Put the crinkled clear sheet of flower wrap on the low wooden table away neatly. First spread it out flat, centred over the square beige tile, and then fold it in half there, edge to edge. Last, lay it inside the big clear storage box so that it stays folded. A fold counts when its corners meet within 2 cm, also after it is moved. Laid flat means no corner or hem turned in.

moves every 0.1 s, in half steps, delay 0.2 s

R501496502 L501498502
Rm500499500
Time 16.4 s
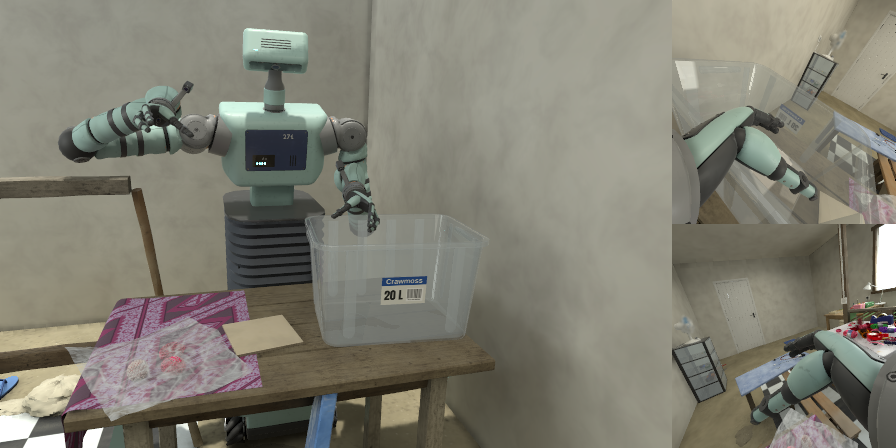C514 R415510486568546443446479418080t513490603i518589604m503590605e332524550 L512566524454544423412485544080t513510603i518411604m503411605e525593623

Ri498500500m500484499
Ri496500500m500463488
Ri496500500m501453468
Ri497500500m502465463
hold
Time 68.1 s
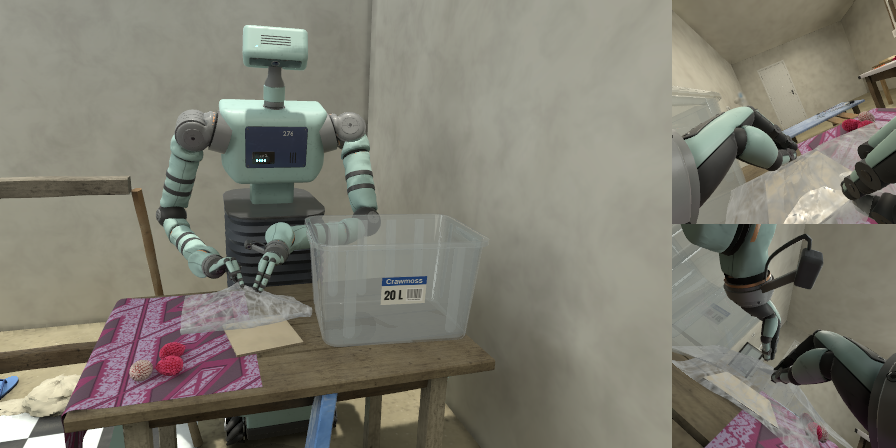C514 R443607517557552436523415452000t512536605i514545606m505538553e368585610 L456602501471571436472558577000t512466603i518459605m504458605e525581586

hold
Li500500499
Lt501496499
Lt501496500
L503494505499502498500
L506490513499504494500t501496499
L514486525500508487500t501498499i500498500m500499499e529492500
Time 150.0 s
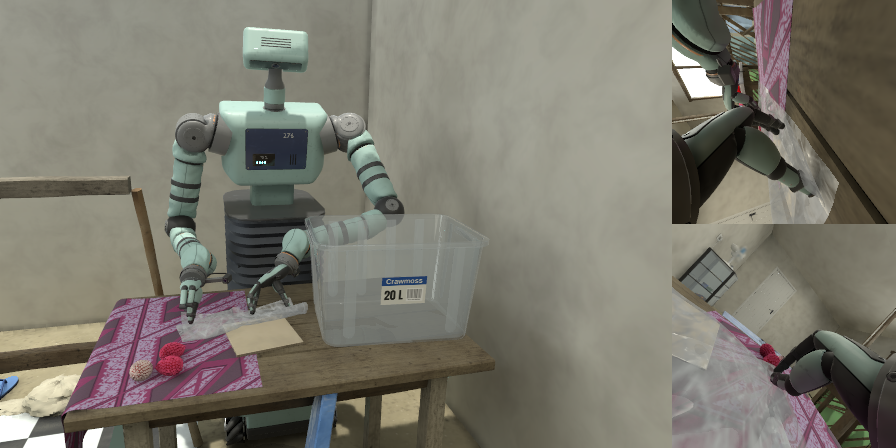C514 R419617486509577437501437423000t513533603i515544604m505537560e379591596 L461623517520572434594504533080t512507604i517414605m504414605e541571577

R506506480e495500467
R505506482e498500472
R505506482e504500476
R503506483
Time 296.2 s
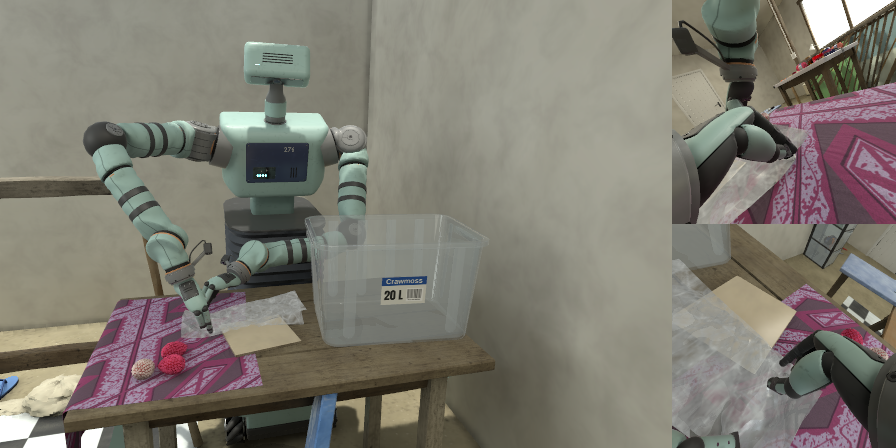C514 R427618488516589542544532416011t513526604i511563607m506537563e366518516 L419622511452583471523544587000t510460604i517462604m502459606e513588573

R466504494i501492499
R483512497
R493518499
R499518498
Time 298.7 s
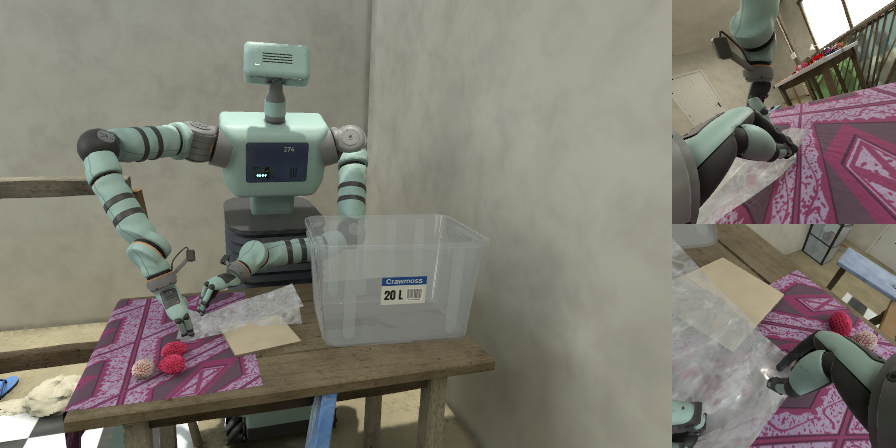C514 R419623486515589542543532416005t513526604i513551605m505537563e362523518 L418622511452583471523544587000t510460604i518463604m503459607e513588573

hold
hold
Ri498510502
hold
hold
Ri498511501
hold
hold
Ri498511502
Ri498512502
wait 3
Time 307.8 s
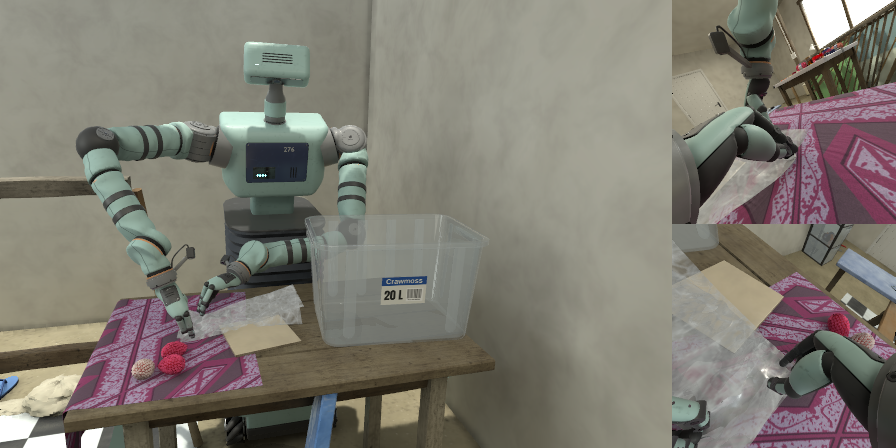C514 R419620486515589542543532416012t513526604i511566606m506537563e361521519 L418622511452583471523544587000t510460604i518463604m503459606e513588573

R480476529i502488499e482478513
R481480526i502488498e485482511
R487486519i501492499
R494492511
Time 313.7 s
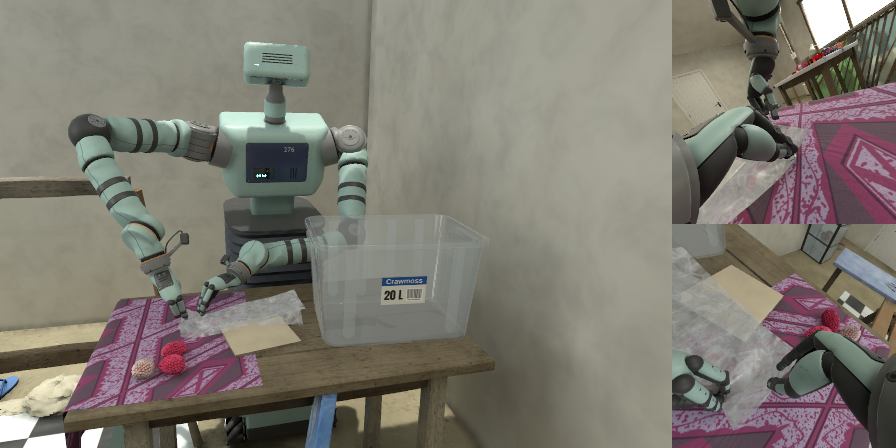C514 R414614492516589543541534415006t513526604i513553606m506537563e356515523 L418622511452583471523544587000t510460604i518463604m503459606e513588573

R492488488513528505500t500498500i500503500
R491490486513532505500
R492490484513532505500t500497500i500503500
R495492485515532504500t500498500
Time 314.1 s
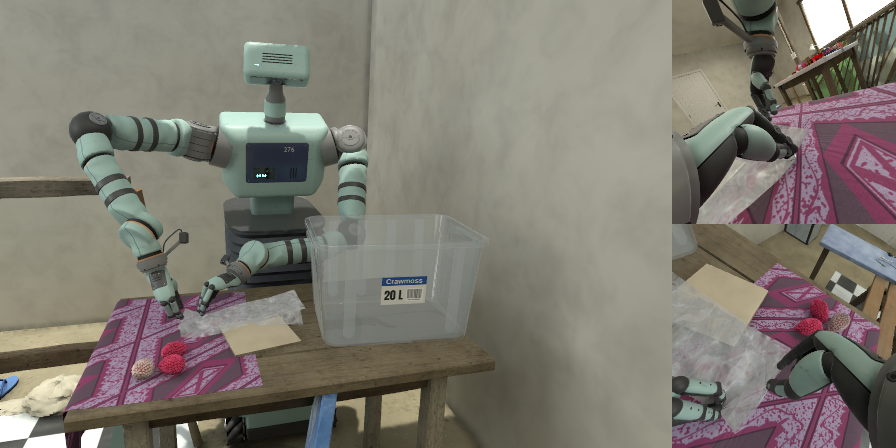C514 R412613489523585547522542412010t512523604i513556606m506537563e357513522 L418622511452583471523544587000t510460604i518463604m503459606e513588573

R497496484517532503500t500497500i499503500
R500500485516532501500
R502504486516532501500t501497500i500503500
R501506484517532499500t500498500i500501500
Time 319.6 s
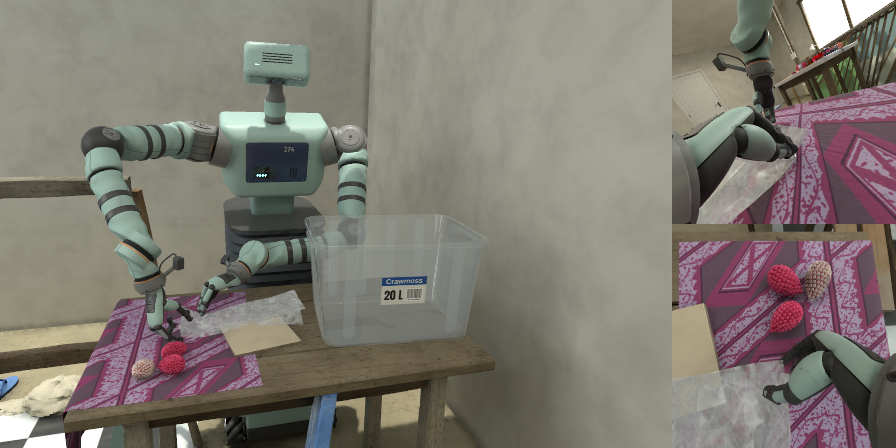C514 R418620481551569551477569431022t512515604i513563606m505537563e365522516 L418622511452583471523544587000t510460604i518463604m503459606e513588573

R503498505494480496500t500504499i500495499m500500499
R502500504494480496500t500502500i500497500m499500500
R501500502495484498500t500501500i500498500
R502498499496486500500t500505500i500495499m500500499
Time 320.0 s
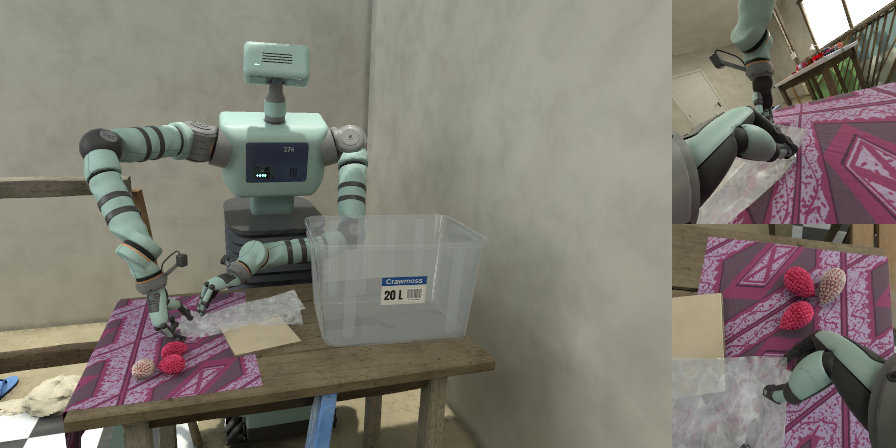C514 R418620482545570556490566425019t513517604i513560605m505537562e364524517 L418622511452583471523544587000t510460604i518463604m503459606e513588573

R502498499t500504500i500497500m501500500
R502500499498498501500t500504500i500496500
R502500499t500504500m500500501
R502498499497500499500t500502500
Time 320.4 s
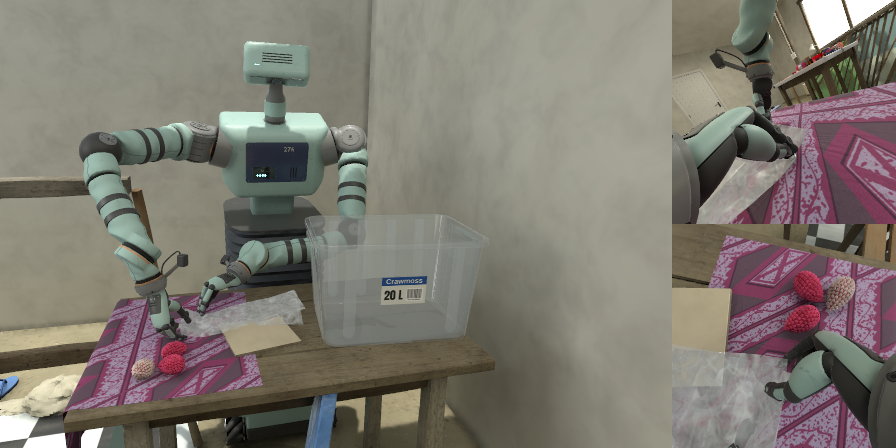C514 R418621482541571557496564423013t513521604i513557605m505536562e364525517 L418622511452583471523544587000t510460604i518463604m503459606e513588573

R501498497496500500500t501507499i501493499m500500498
R499500498t500503500i500496500m499500500
R502500499498500501500t500503500i500496500
R502498499t500502501i500497501m500500501
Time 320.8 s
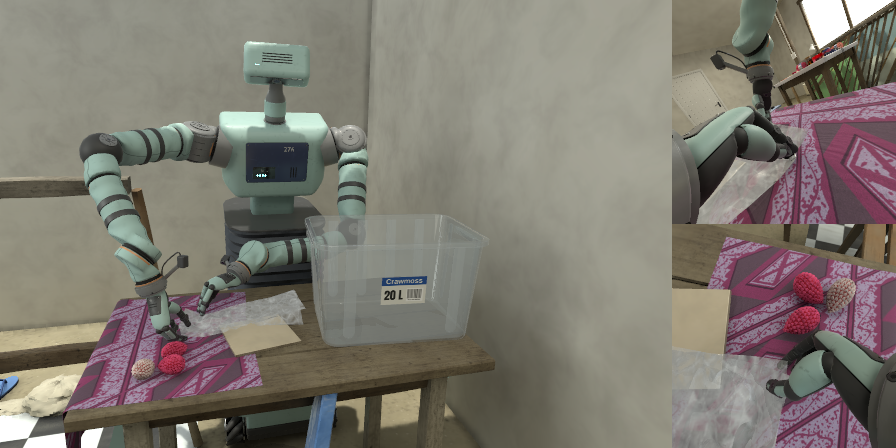C514 R418621481540572556496562422006t513525604i513552605m505536561e364525517 L418622511452583471523544587000t510460604i518463604m503459606e513588573

R501498497497500499500t500503500
R501500497496500500500t499504500i500495500
Rt500505500i501493499
R500498500498500501500
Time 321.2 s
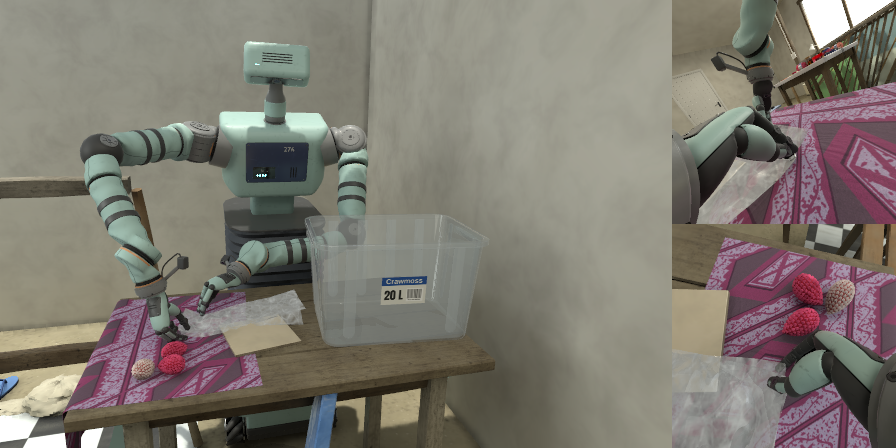C514 R418622480541573555497561421002t513528604i513549606m505536562e364526517 L418622511452583471523544587000t510460604i518463604m503459606e513588573

Rt500504500i501495499
R501496502496500502500t500505500i501496499
R502494504486498504500t500506499
R503490505477496508500t500507499i500496499
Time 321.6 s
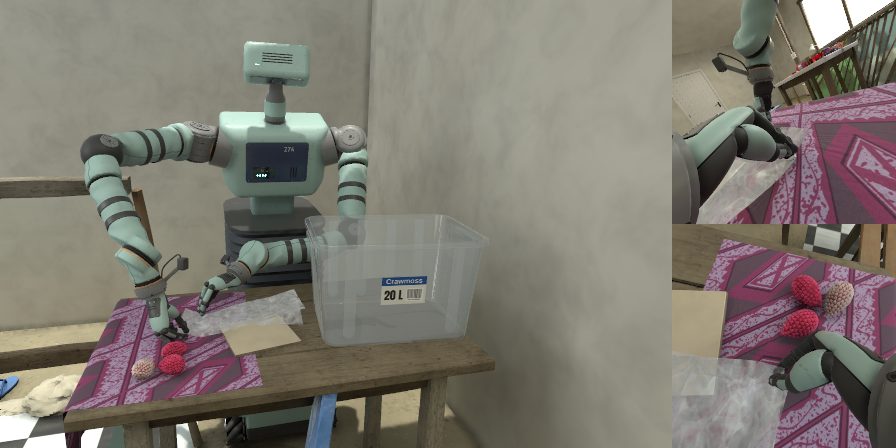C514 R418622480540574554496560420000t513531605i514544605m505536562e365526517 L418622511452583471523544587000t510460604i518463604m503459606e513588573

R502490508474496510500t500503499
R502490510474496510500e514474493
R503490512476496509500t500507498e496492502
R504492509479496508500t500511497i501493498m500500499e484508508
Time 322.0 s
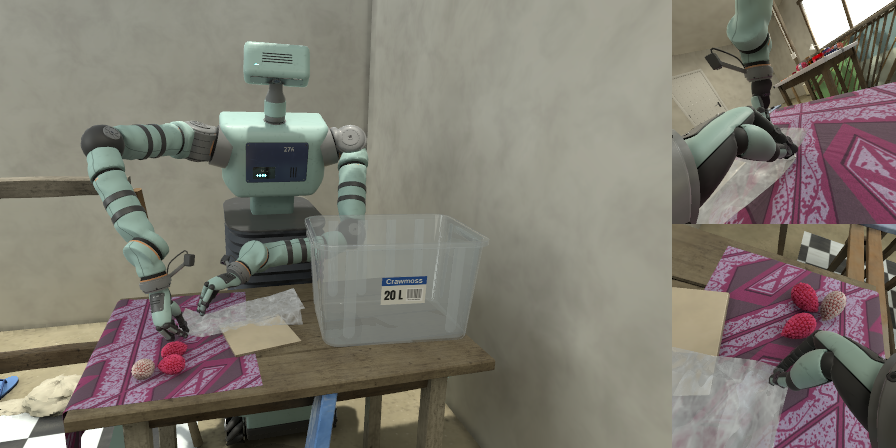C514 R418621480534584542495546411000t513531606i514543606m505536562e367518516 L419622511452583471523544587000t510460604i518463604m503459607e513588573

R502494504486498504500t501515495i502489496m500500497
R501496502t501516495i502488495
Rm500500497
Rm500500497
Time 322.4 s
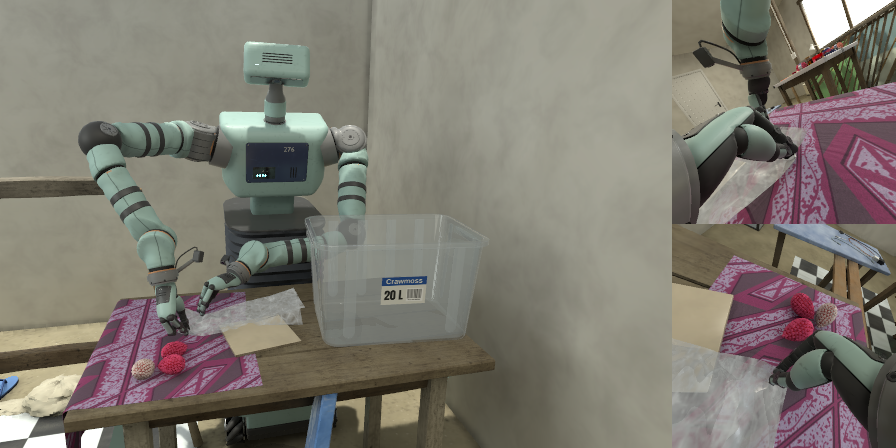C514 R418621481530590531495534406000t513532606i514543605m505536560e364519517 L418622511452583471523544587000t510460604i518463604m503459606e513588573

hold
Rm500500497
hold
Rm500500497
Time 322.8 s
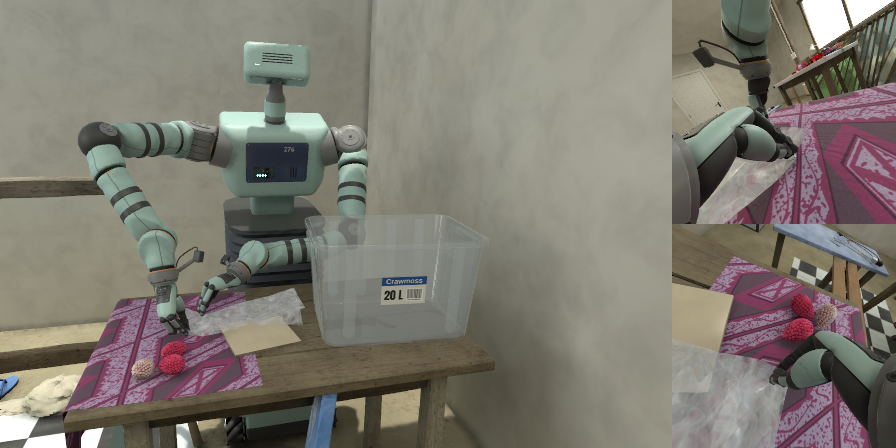C514 R418621481530590531495534406000t513533605i514544606m505536557e364519517 L418622511452583471523544587000t510460604i518463604m503459607e513588573

hold
Rm500501498
hold
Rm500501499
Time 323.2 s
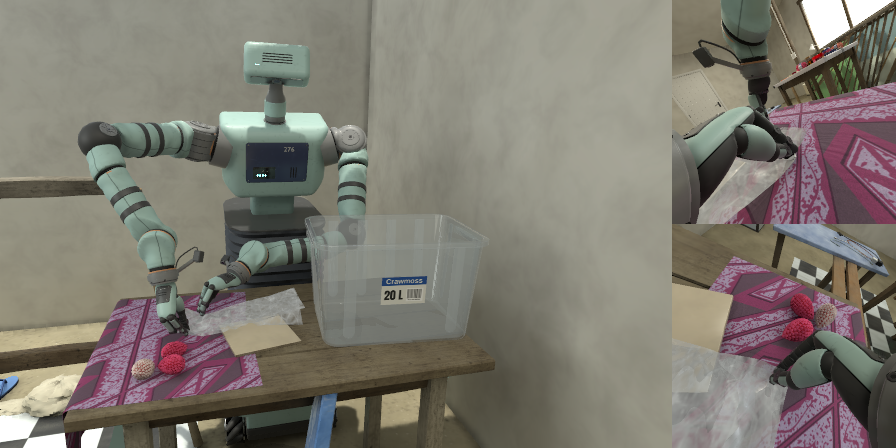C514 R418621481530590531495534406000t513533605i514544606m505537553e364519517 L418622511452583471523544587000t510460604i518463604m503459607e513588573

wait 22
R502496504503500501500
R500496504509500500500t501510496i502491497m500499503
R500494504515502500500t500500498i500501499m500500505e514496493
R502494504520504500500t500501499i500501500m500499508
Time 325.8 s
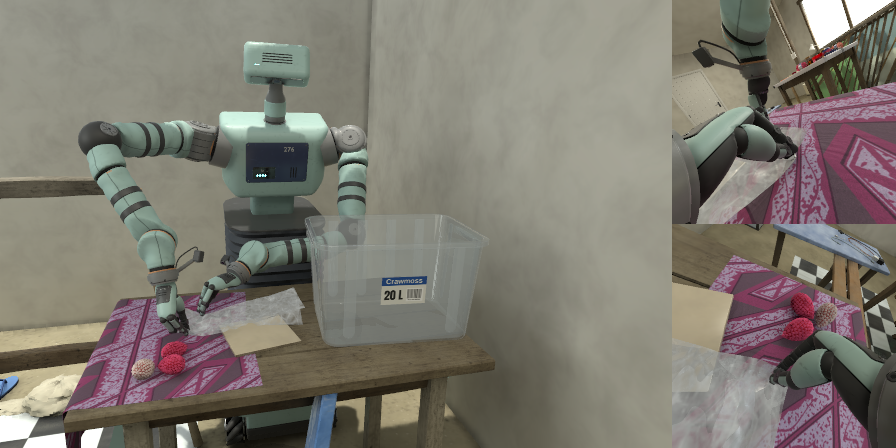C514 R418621481530589534495537407000t513533605i514544606m505537553e365518517 L418622511452583471523544587000t510460604i518463604m503459606e513588573

R501494502523504498500t500495499i499508499
R500494500526504499500t500497500i499505500m500500504
R500494500528506498500t500492500i499509499m500500502
R500494500527508496500t500497500i499503500
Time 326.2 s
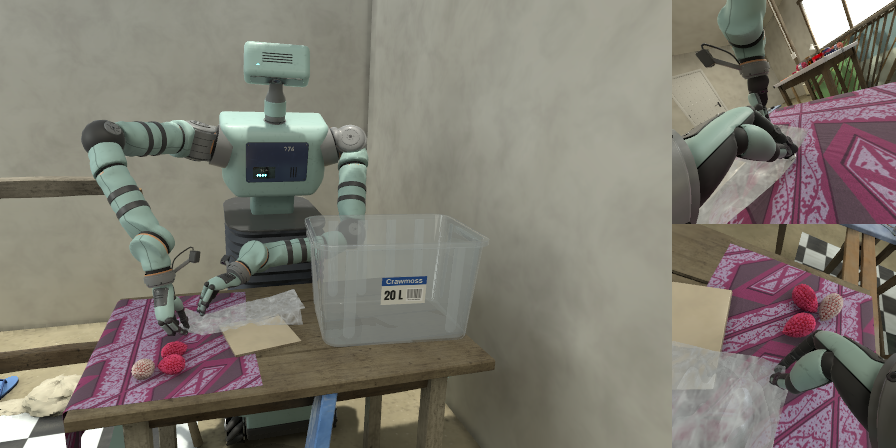C514 R418620481532582548493553415000t513530604i514549605m505537561e367519516 L418622511452583471523544587000t510460604i518463604m503459606e513588573

R499494498522512496500t500493500i499507500
R497492499519518498500t500497500i500503500
R494492496514520498500t500493500i500507500
R490490493510522498500t500497500i500502500
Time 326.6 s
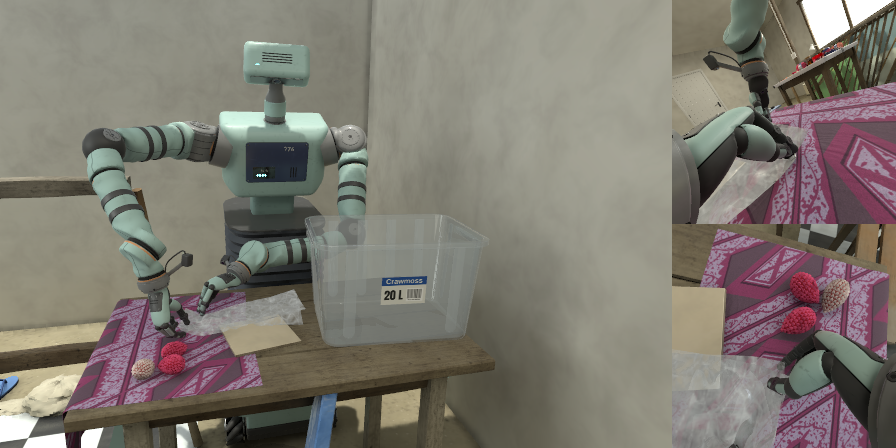C514 R418619481537572558488566426008t513525604i513555605m505537562e367522516 L418622511452583471523544587000t510460604i518463604m503459606e513588573

R489486494504524500500t500493500i500506500
R489482496500522500500t500497500i500502500
R487476495500516500500t500495500i500505500
R488472497500510500500
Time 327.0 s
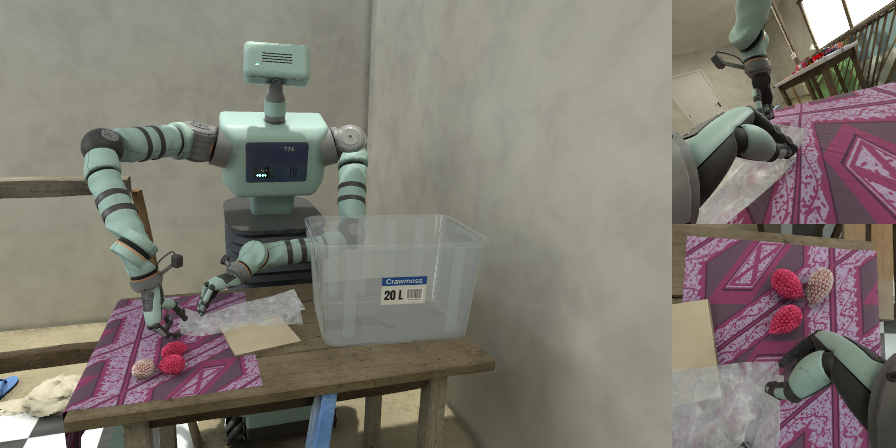C514 R415617479549568554476570433017t512518604i513560605m505537562e365522517 L418622511452583471523544587000t510460604i518463604m503459606e513588573

R490472498500506500500
R493472499
R498478501
R499484503
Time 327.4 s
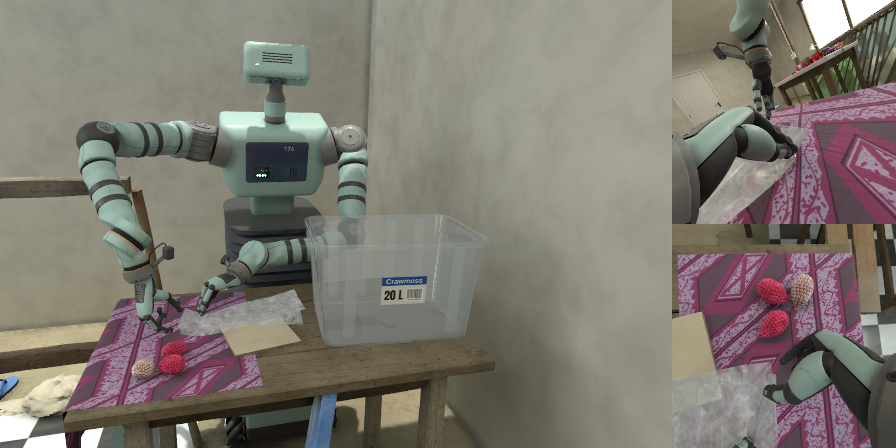C514 R413611478552568552473571435022t512515604i513564605m505537562e362518518 L418622511452583471523544587000t510460604i518463604m503459606e513588573

hold
R501494502
hold
hold
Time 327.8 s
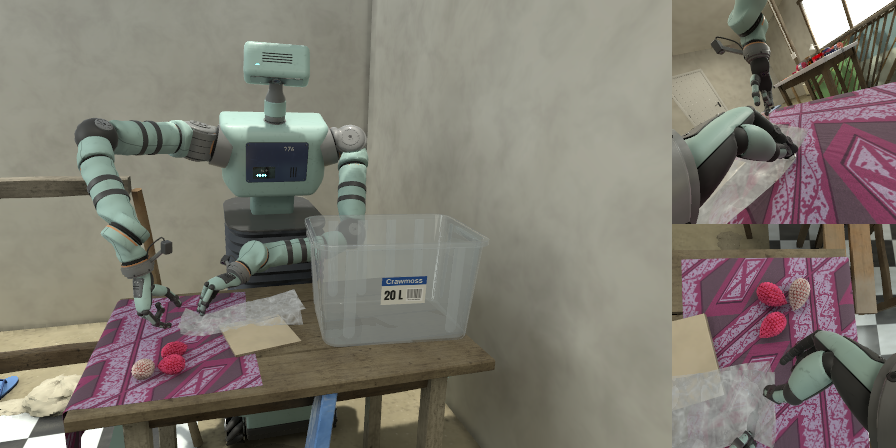C514 R413610478552568552473571435022t512515604i513564605m505537562e361517519 L418622511452583471523544587000t510460604i518463604m503459606e513588573

R501496502
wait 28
R501496502499498503500 L501490502
R504496503499494507500 L501482502
R506496504499486512500 L499474503
R508496503499480516500 L495470504
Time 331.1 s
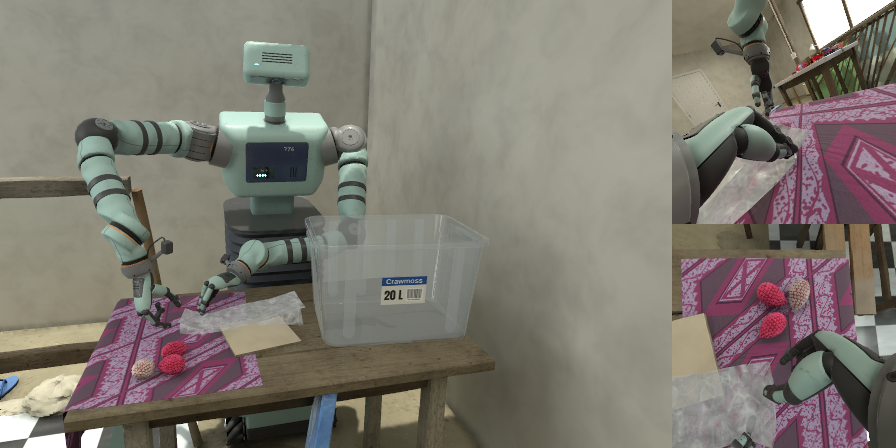C514 R413610478549569553472570434022t512515604i513564605m505537562e362517518 L418621511452583471523544587000t510460604i518463604m503459606e513587573

R508496503499476521500 L489474510501504497500e499488483
R511496504498474523500 L483476517503506496500e497486479
R509496505497476521500 L478482519503508496500
R508494503498478519500 L474486521501510497500
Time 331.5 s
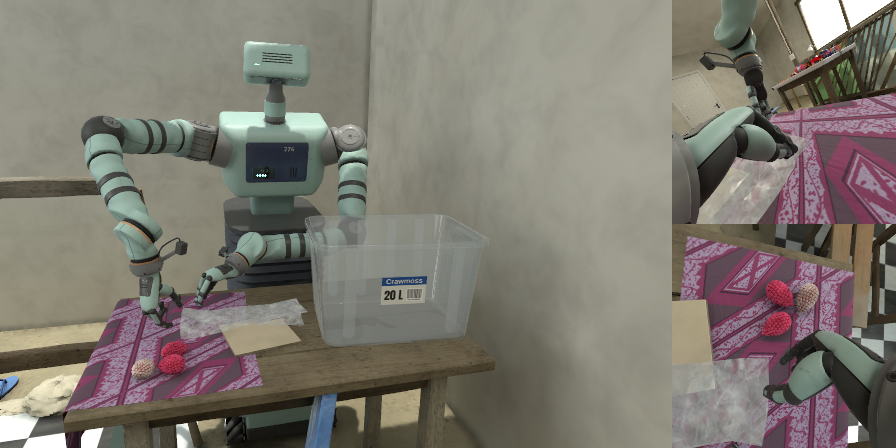C514 R414610478529576559475565429022t512515604i513564605m505537562e369515515 L416616513453584473526542587000t510460604i518463604m503459606e513586570

R506496504498484514500 L478490519501508497500t502503501i500496502m501499499
R504498505499490507500 L484492514501506497500i501495501m500499499
R502496504499496503500 L493494508t501504500i501496501m500499499
Lt501503500i501498501
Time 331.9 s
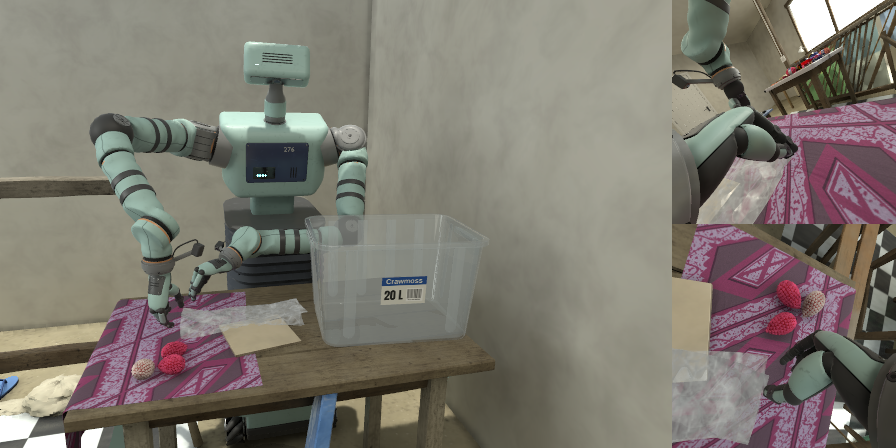C514 R414610479514579560477562425022t512515604i513564605m505537562e373514513 L411614517453585477532541586000t510460604i518460605m503457606e511584568

Lt501502500i501499501
Lt501500499i501500500m500502499
R501496502 Lt500503501i501498501m500501500
Lt500503501i501498501
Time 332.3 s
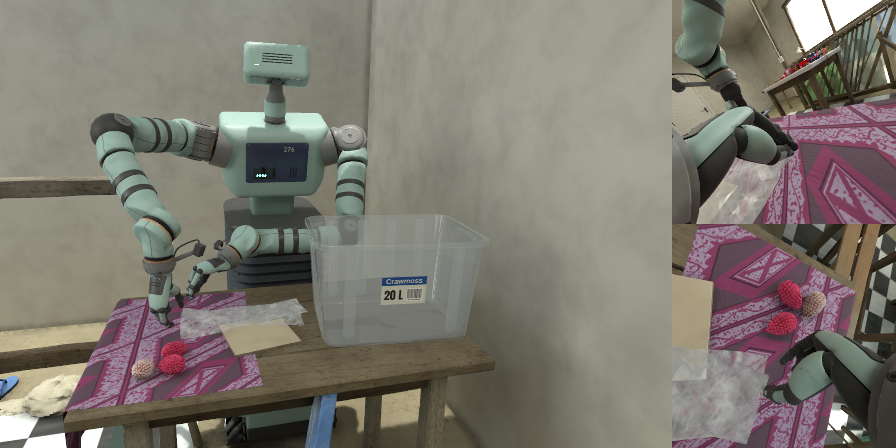C514 R414610479513579560477562425022t512515604i513564605m505537562e373514513 L411614517453585477532541585000t511460602i519461605m502457606e511584568

R502498504t501497500i500502500 L501498502t500501500i501499501
R508500507 L501502502t500502500i500498500
R512506512t500497500i500502500 L498508501
R518512516t500495500i500505500 L496512500t500500499i500499501m500501499
R522516518t500498500i500503500e523508492 L494512501
R517514517t500495500i500505500 L496512502
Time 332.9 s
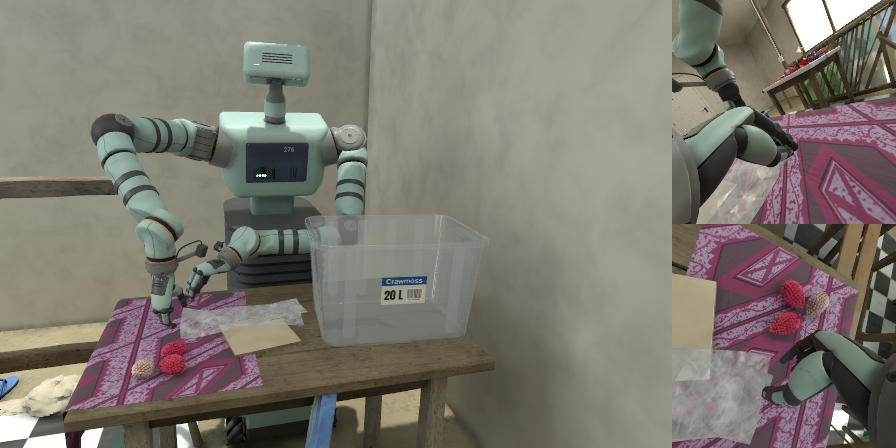C514 R416611480513579560477562425026t513512604i513566605m505537562e375515513 L411616517453585477532541586000t510461602i519460604m502457606e510585569

R512512512t500498500i500502500 L498510501
R507514510t500496500i500503500
R504514509t500498500 Li501499500
R503512507t500497500i500503500
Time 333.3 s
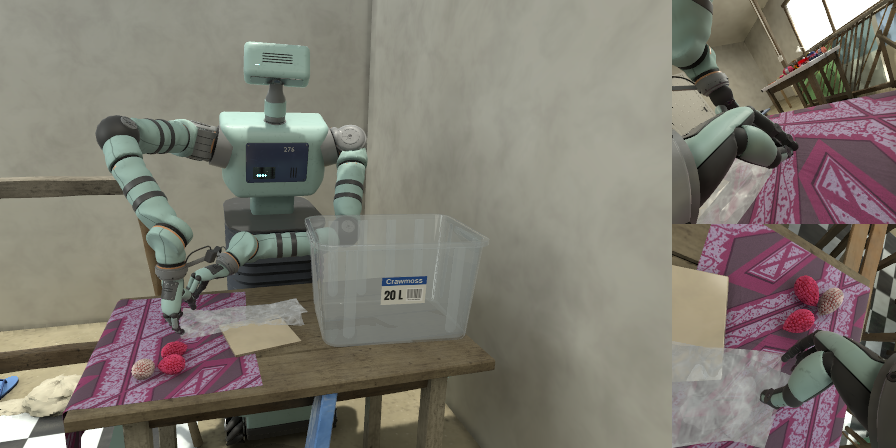C514 R420615483513579560477562425032t513508604i513570605m505537562e378516512 L410619516453585477532541585000t510461602i519460605m502458606e508585570

R503510505i500502500
R502504504t500499500
Lt500500501
L503496496
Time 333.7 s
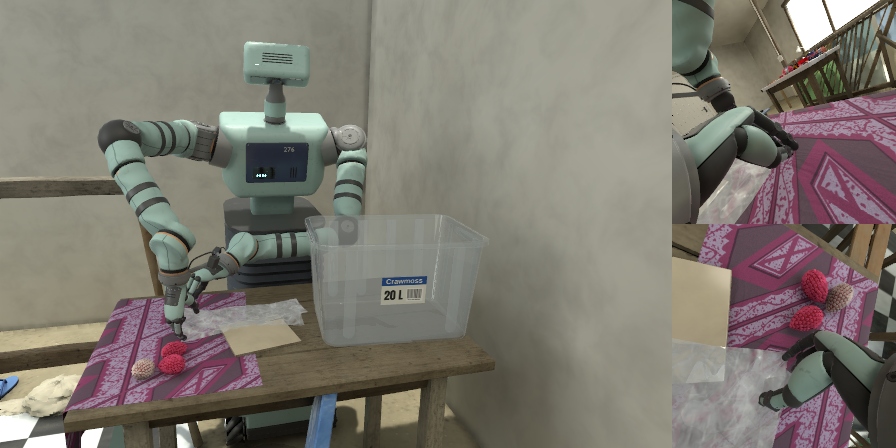C514 R420619484513579560477562425036t513506604i513573605m505537562e378518511 L410619516453585477532541585000t511461602i520460605m502458606e508585570

L504496489
L505496487
L506494484
L506492484
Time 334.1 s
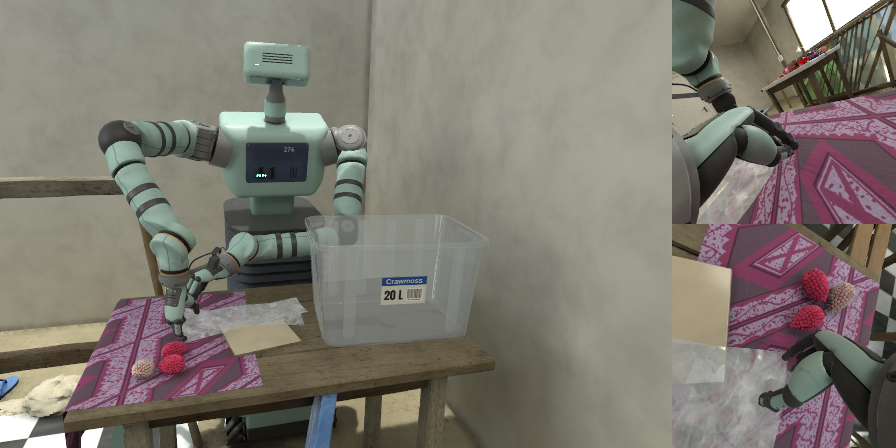C514 R420619484513579560477562425036t513506604i513573605m505537562e378518511 L410619515453585477532541586000t511460602i520459605m502457606e508584569

L506492484e502484481
Ri500501501 L506492484t500496499i499506498m501506499e502484481
L507492486t501493498i498509497m501507498
L505494487t501492498m501507498
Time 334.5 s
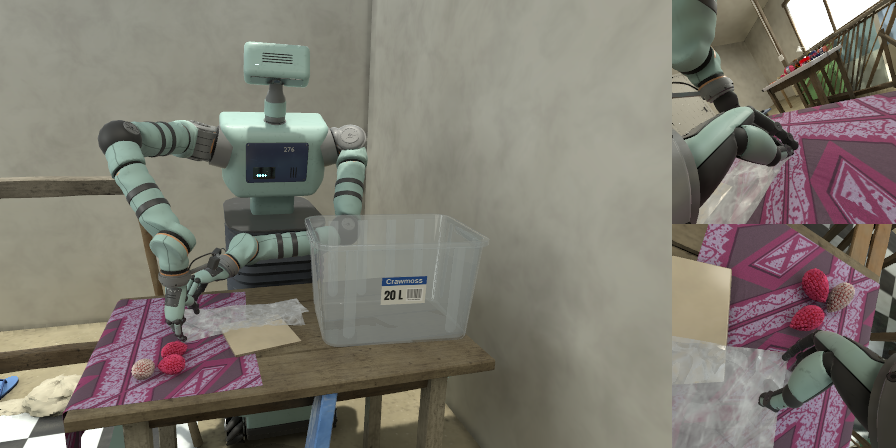C514 R420619484513579560477562425036t513506604i513573605m505537562e378518511 L411618511453585477532541585000t511460602i520459605m502457606e509582566

Ri500501500 L505494487t501492497i497505498m501506497
L505494487t502492497
R502498504 L506496489i497504498m502505497
Ri500501499
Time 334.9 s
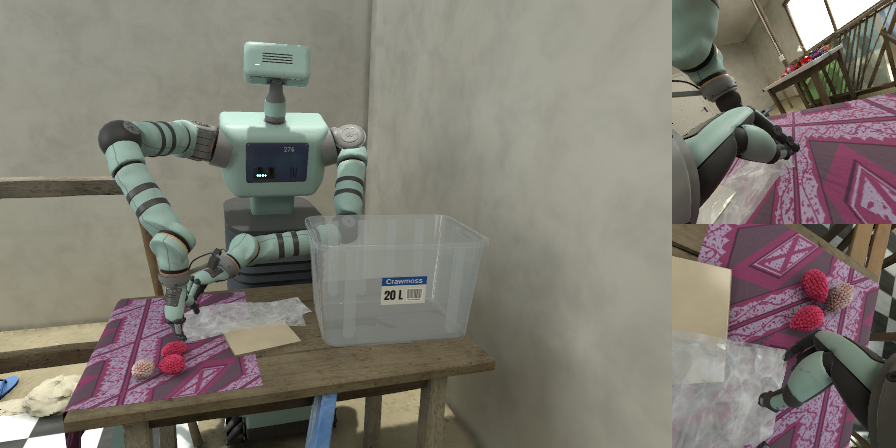C514 R420618484513579560477561424036t513505604i513573606m505537562e378518511 L412617508453585477532541585000t511459603i520463604m502460606e509580564

Li497505497
hold
Ri500501500 Lm501506497
hold
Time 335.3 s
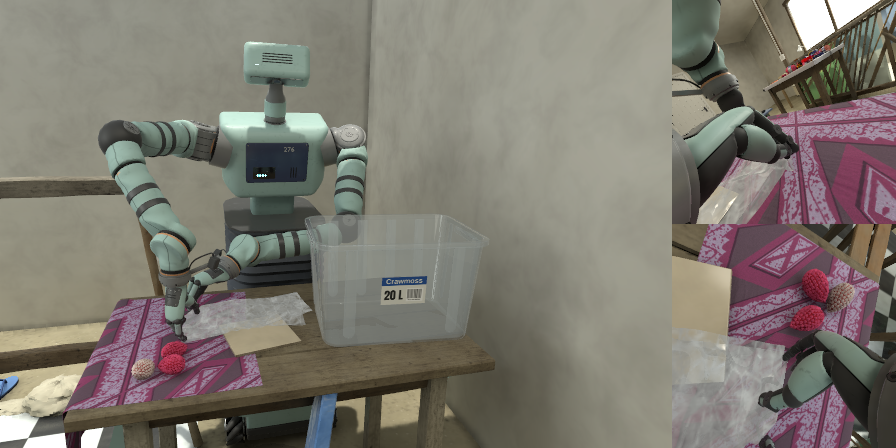C514 R420619484513579560477561424037t513505604i513573605m505537562e378518511 L413617506453585477532541585000t511459603i519463603m503460606e509580564

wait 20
Ri501501501
hold
hold
hold
hold
Ri500502499
hold
hold
hold
hold
hold
hold
Ri500501500
hold
hold
hold
hold
hold
hold
hold
hold
hold
hold
hold
hold
hold
hold
hold
hold
L499496507
L497496512
L497496517
L496496520
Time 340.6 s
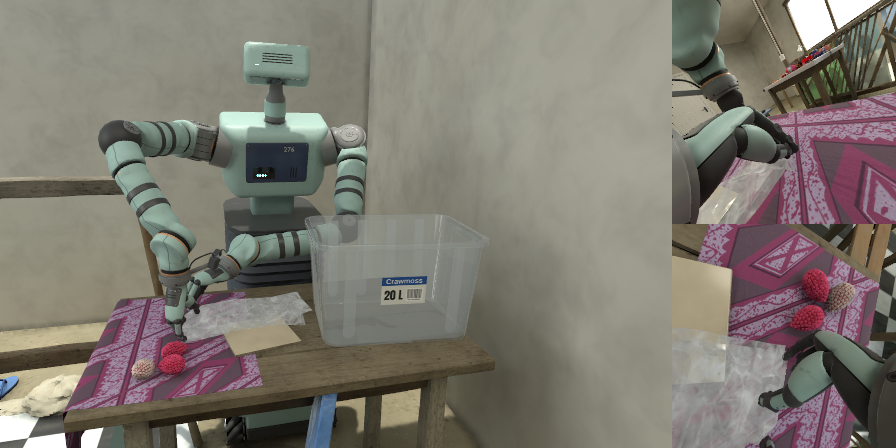C514 R420619484513579560477561424037t513505604i513573605m505537562e378518511 L412617507453585477532541585000t511459603i519463603m503460606e509581564

L497496521
L498494523
L498492525
L497490526
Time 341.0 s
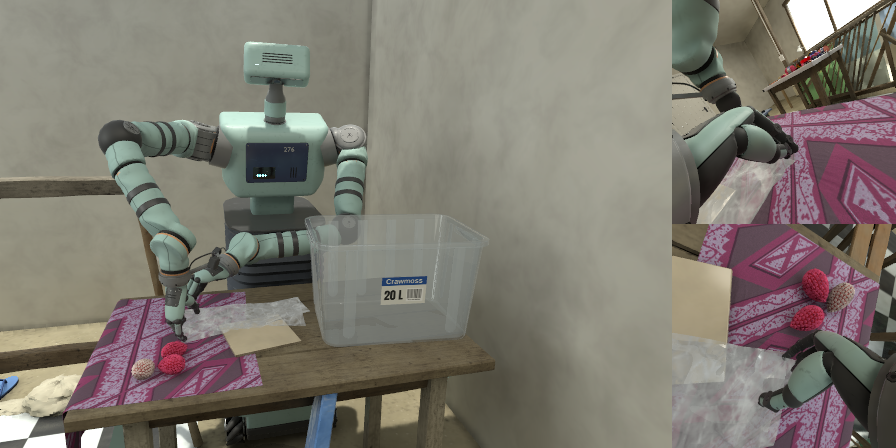C514 R420619484513579560477561424037t513505604i513573605m505537562e378518511 L411617511453585477532541585000t511459603i519463603m503460606e509583566

L498492523
L498494519t501501500i499497501m500500498e502498499
L499494512t501503501i500496502m500499499e502496495
Lt500503501e500498496
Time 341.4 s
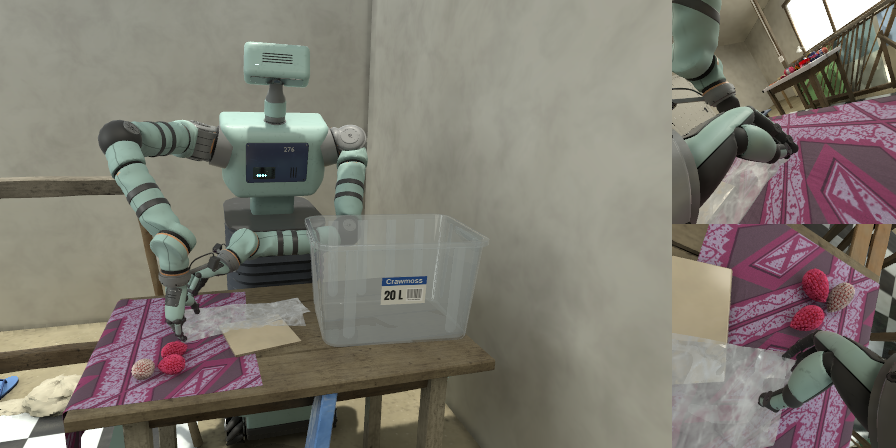C514 R420619484513579560477561424037t513505604i513573605m505537562e378518511 L411616516453585477532541586000t511459603i519463603m503460606e510584568

L501498502t500502500
Lt500504501i501498501
hold
Lt500503501
Lt499503500
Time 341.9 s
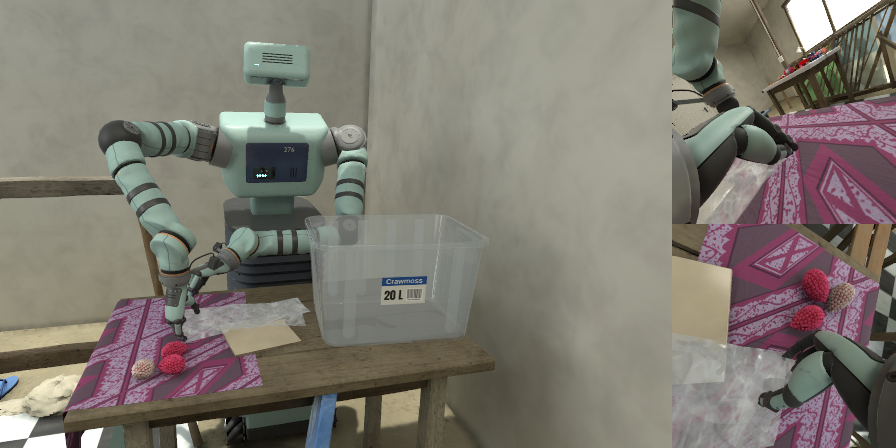C514 R420618484513579560477561424036t513505604i513573606m505537562e378518511 L410616517453585477532541585000t511460602i519460605m503458606e510584568

Ri500501501
hold
Lt499502500i501499500
Ri500501500 Lt499501500
R499498503498498501500t500502500 L501494502m500501500
R500500504492496502500i500500499 L501488497t499501500i502497501
R500502504485496500500t500504500i500500499 L502482490t498501500
R500504504483496501500i500498499e496500502 L505480482
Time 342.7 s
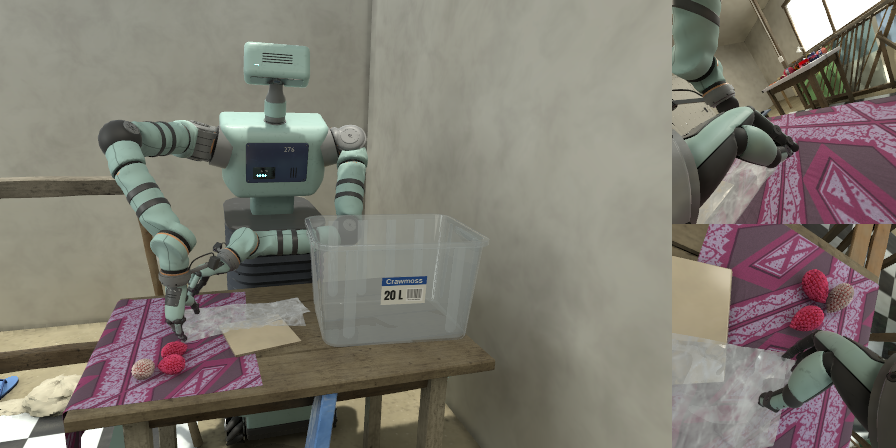C514 R420619484512580559478560423035t513506604i513572606m505537562e378517511 L410615517453585477532541585000t511460602i519462604m503458606e510584568

R500502504481494502500t500505500i500495500 L506480475
R500502504480494500500e490506502 L506488471
R499502503482494500500t500508500i500492500m500500498 L506494471
R499502503482494500500t500503500i500497500m500500501 L505502478
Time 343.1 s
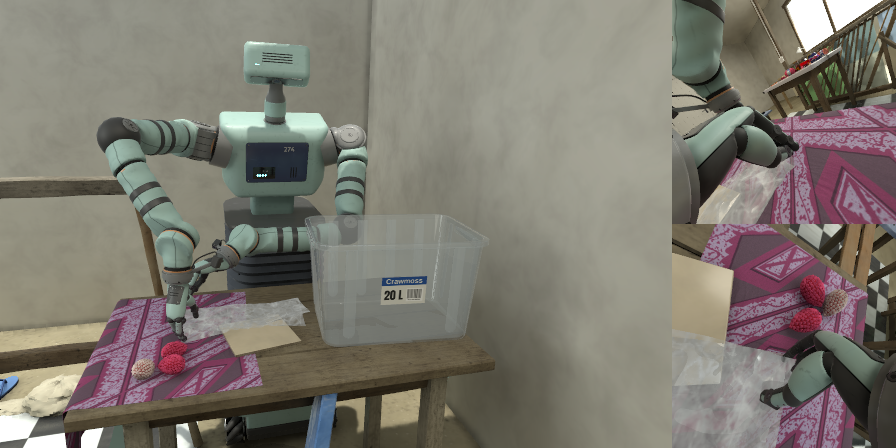C514 R420620484509587548481549415029t513510604i513568605m505537562e376516512 L411612512453585477532541586000t511460602i520461604m503458606e510580564

R499502503482494500500t500503500i500496500m499500500 L505510487
R499500503481494498500t500507499i501492499m500500499 L503514496500500500500i501497501
R499500503481492498500t500504500i500497500m500500501 L500514504m499500500
R501502502481492498500t500502500i500498500m500500501 L499510507
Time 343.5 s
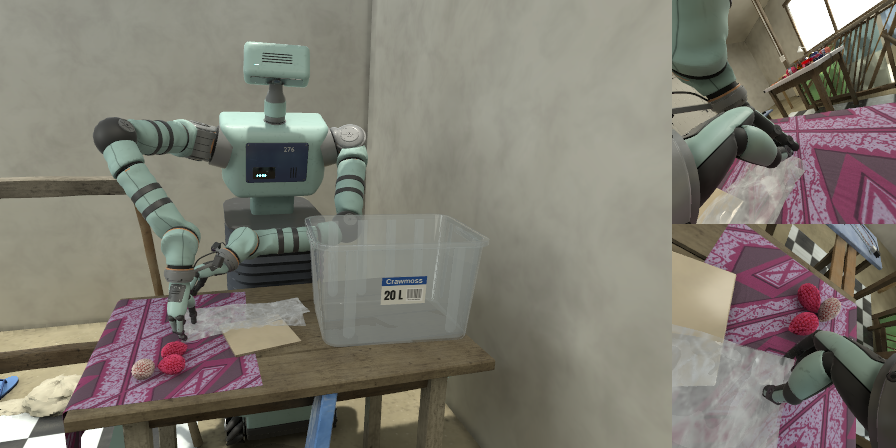C514 R419621483508593536485537408021t513515604i513562605m505536562e374516513 L412614507453585477532541586000t511460602i520461604m503458606e509580563

R501500502482494500500t500505499i500495499m500500499 L501508506t498502500
Rt501509498i501490498m500500497 L501508506
R501498502 L501506506
R501498502499500498500t500504499i500496499m500500497 L500502504t499498500i500502499m501504499
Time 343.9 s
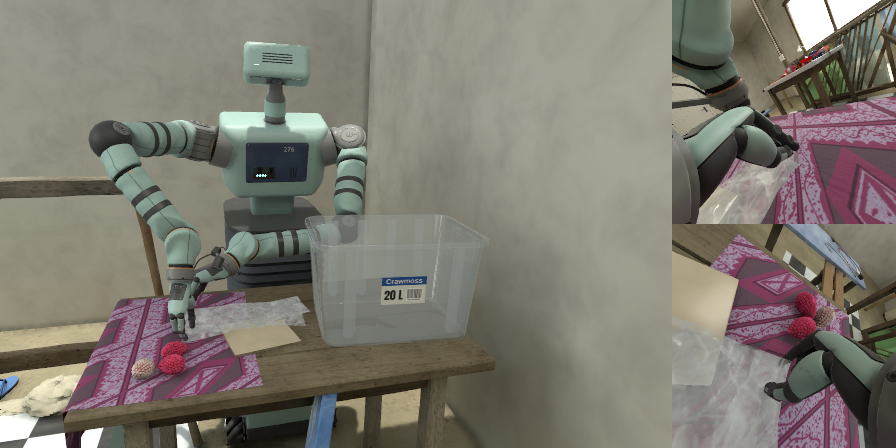C514 R419622483508597525490526404015t513520604i513557605m505536562e372518514 L412617508453585477532541586000t511460601i520461605m502458606e509581564

Rt499500501i499500501m500500497 Lt500494499i499505498m501506499
Rt499498501i499502501 Lt501493498i499506498m501506498
Rm500501498 Lt501492498i498504499
Rm500501500 Lm502505497
